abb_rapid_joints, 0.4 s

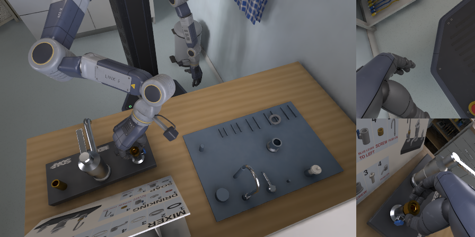R joints 39 69 -83 72 36 -109 118, 544 -343 912, 0 -1 -100, -4 -100 1, 23, tips 15 27 124, 23 66 125, 6 65 125, -10 43 56, -22 42 51. L joints -11 -20 14 40 22 -13 -23, 82 240 435, -49 0 -87, -87 0 49, 96, tips 15 12 123, 21 -106 124, 4 -106 125, -13 -107 122, -28 -104 102. Torso joints 600. Base. Camera 812 -362 1505, -41 28 -86, 57 82 0
T_ROB_R: MoveAbsJ [38.7,69.4,-83.3,71.6,35.8,-109.5,118.3], vmax, fine, tool0;
T_ROB_R: g_MoveTo 22.9;
T_ROB_R: Set_thumb [15.1,27.5,123.9];
T_ROB_R: Set_index [23.3,65.8,124.9];
T_ROB_R: Set_middle [6.5,65.0,124.7];
T_ROB_R: Set_ring [-10.3,43.2,56.5];
T_ROB_R: Set_little [-21.9,41.6,51.1];
T_ROB_L: MoveAbsJ [-10.8,-19.9,13.7,39.6,21.7,-13.2,-22.7], vmax, fine, tool0;
T_ROB_L: g_MoveTo 96.0;
T_ROB_L: Set_thumb [15.0,12.0,123.1];
T_ROB_L: Set_index [21.1,-105.7,124.2];
T_ROB_L: Set_middle [4.0,-106.2,125.3];
T_ROB_L: Set_ring [-12.6,-106.9,121.5];
T_ROB_L: Set_little [-28.2,-104.4,102.2];
Set_torso [600.5];
Set_base [0.0,0.0,0.0];

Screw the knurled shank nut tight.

T_ROB_R: MoveAbsJ [42.0,69.3,-85.4,76.5,34.5,-105.7,112.6], vmax, fine, tool0;
T_ROB_R: g_MoveTo 30.0;
T_ROB_R: Set_thumb [15.0,23.5,124.3];
T_ROB_R: Set_index [23.5,70.2,125.1];
T_ROB_R: Set_middle [6.5,69.4,124.9];
T_ROB_R: Set_ring [-9.9,43.3,55.0];
T_ROB_R: Set_little [-21.2,40.8,51.8];
T_ROB_L: MoveAbsJ [-10.9,-19.9,13.7,39.5,21.8,-13.2,-22.7], vmax, fine, tool0;
Set_base [0.0,0.1,0.0];
